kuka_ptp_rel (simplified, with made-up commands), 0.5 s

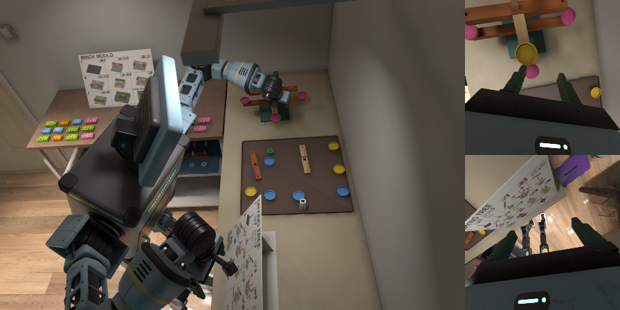R joints 143 42 -87 104 -63 106 -114, 430 -199 403, 0 0 -100, 0 -100 0, 110. L joints 85 104 -69 108 -115 85 98, 315 691 193, -2 49 -87, 100 0 -2, 62. Torso joints 429. Base. Camera 727 -471 1274, -35 56 -75, 91 39 -12

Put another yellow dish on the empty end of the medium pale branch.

R: PTP_REL {A1 0.05, A2 0.10, A3 0.04, A4 0.15, A5 0.05, A6 0.00, A7 0.07}
L: PTP_REL {A1 -2.21, A2 -16.09, A3 4.04, A4 -12.21, A5 -5.72, A6 -5.57, A7 -15.86}
L: GRIP(58.6)
